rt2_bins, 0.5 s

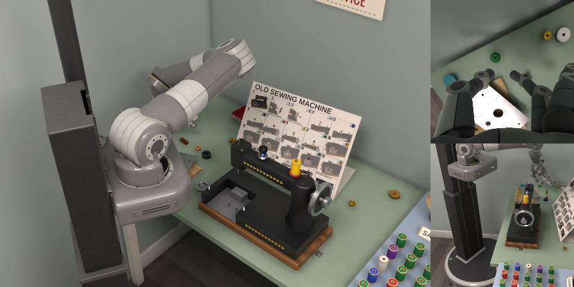R 221 596 80, -1 32 -95, 100 3 0, 32, tips 0 -29 176, 30 123 159, 0 27 178, -30 125 157. Base. Camera -83 -1069 1321, 24 75 -62, 95 -32 -2

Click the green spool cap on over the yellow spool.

0 113 156 111 132 128 139 201 128 128 128 128 128 128 128 128 128 128 128 128 128 128 128
